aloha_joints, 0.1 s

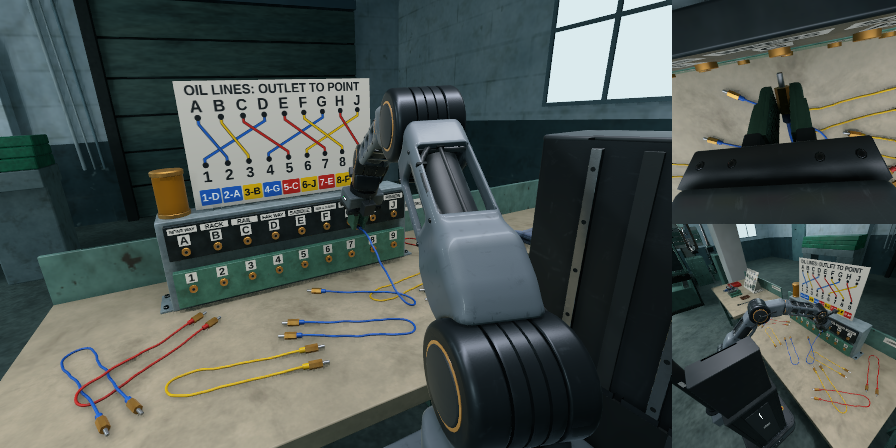R joints 108 39 72 10 45 -22, -110 -606 174, 0 -42 -91, -100 2 -1, 15. Torso joints 499. Base. Camera 294 177 452, -38 -87 -30, -91 42 -5
[1.882, 0.686, 1.253, 0.178, 0.792, -0.384, 0.16, 0.499, 0.000, 0.000, 0.000]

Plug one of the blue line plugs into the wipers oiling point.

[1.882, 0.693, 1.243, 0.178, 0.796, -0.384, 0.00, 0.499, 0.000, 0.000, 0.000]
